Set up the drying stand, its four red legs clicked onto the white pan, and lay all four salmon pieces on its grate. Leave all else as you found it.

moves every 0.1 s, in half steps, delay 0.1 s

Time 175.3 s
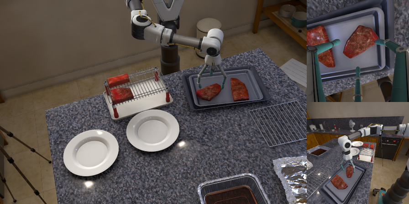C548 R558802550501600500417501556121t500433700i557533700m442534700e471717568

R497488490500454500500
R495490488500454500500
R495490488500454500500
R495488490500454500500
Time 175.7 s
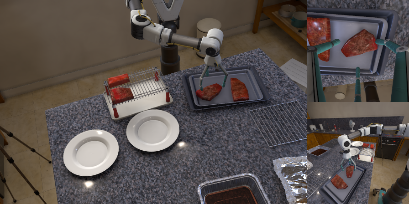C548 R557800547501600500405501530121t500433700i558533700m442534700e471717568

R497488490498454500500
R497488490498454500500
R497488490498456500500
R497490490500460500500
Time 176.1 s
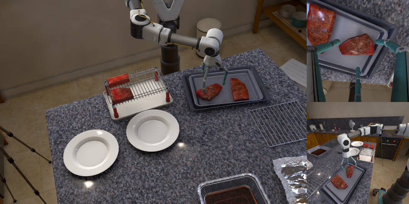C548 R556799546501600500400501506121t500433700i558533700m442534700e470716568

R500492492500468500500
R500494496500478502500
R500496500500488502500
hold
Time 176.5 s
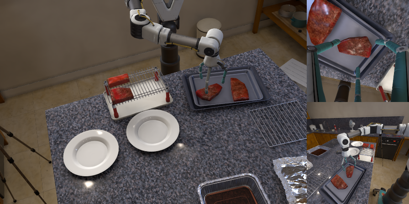C548 R556797544500600500401500487121t500433700i558533700m442534700e470716568

hold
hold
R504526504
R504556504
R504578504i501500500
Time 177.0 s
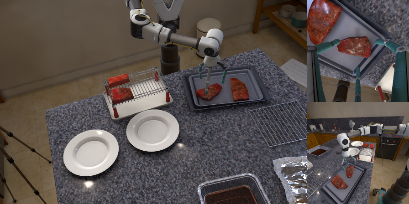C548 R556798544500600500401500486121t500433700i558533700m442534700e471716568

R504576502
R502566502
R502552502t500502500i498499500m501499500
R500532502t500508500i493496500m506496500
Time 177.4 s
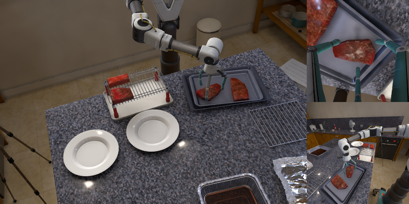C548 R556812544500600501401500486121t500433700i558533700m442534700e472723568

Rt500512500i490495500m509494500
Rt500512500i490495500m510494500
R500500502t500512500i490494500m510495500
Rt500512500i490494500m510495500
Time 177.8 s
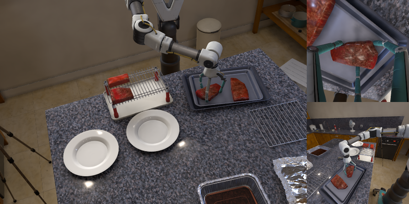C548 R556816544500600500401500486101t500443700i550529700m451528700e472725569

Rt500512500i490494500m510494500
Rt500499500i490494500m510494500
Ri490494500m499500500
Rt500501500i496498500m500500499
